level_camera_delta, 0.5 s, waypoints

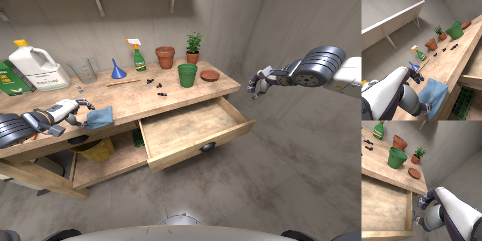R 311 295 437, -1 98 21, -3 -21 98, 22, tips 15 28 124, 24 65 125, 6 65 125, -10 40 66, -22 40 59. L -405 367 372, 4 88 47, -14 47 -87, 60, tips 15 -9 125, 24 -84 125, 7 -85 125, -10 -40 66, -22 -39 60. Base. Camera 607, 0 73 68, 100 0 0

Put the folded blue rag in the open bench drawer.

R500500500500500500501t500500500i500499501m500500500r500500500l500500500 L505527495524468498499t500501500i500500500r500500500l500500500 B500500500
